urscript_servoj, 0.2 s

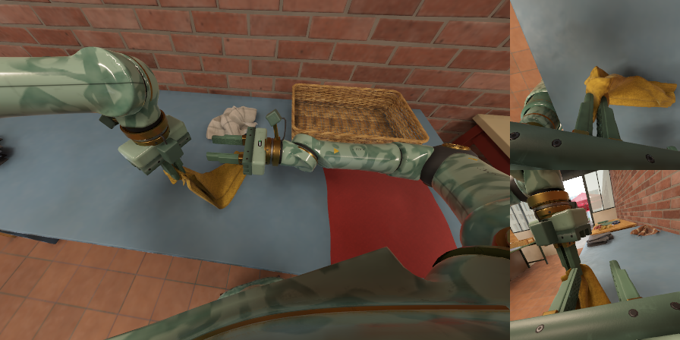R joints 60 49 -75 123 -144 0 -156, 452 1 199, 34 94 0, 94 -34 -1, 44. L joints 116 31 -104 114 129 -95 -28, 428 99 168, -1 0 -100, 67 -74 0, 7. Torso joints 275. Base. Head -15 55. Camera 162 -19 499, 55 -15 -82, -26 -97 0
servoj([1.0424, 0.8486, -1.3048, 2.1411, -2.5190, 0.0031, -2.7165]) # right
rq_move(153) # right
servoj([2.0195, 0.5336, -1.8093, 1.9950, 2.2560, -1.6632, -0.4853]) # left
rq_move(238) # left
set_torso([0.275])
set_base([0.000, 0.000, 0.0000])
set_head([-0.2632, 0.9582])

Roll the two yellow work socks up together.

servoj([2.0723, 0.4950, -1.8115, 1.9083, 2.3329, -1.6817, -0.4198]) # left
rq_move(239) # left
set_base([0.000, 0.000, 0.0001])
